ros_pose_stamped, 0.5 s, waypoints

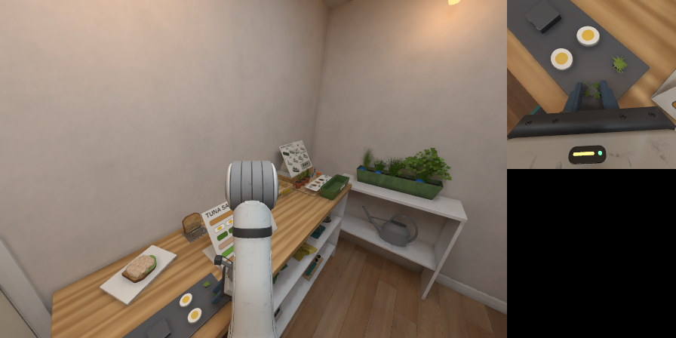R 382 -140 928, 42 45 -79, 73 -68 0, 30. Base. Camera -14 81 1597, 63 -69 -35, -74 -67 0
pose: {position: {x: 0.3823, y: -0.1404, z: 0.9284}, orientation: {x: -0.867, y: -0.378, z: -0.298, w: 0.132}}
gripper: {position: 0.0298}
base: {forward: 0.0000, left: 0.0000, turn_left: 0.000}

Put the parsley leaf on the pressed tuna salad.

pose: {position: {x: 0.4186, y: -0.1208, z: 0.9784}, orientation: {x: -0.866, y: -0.381, z: -0.297, w: 0.132}}
gripper: {position: 0.0275}
base: {forward: 0.0002, left: 0.0000, turn_left: 0.000}
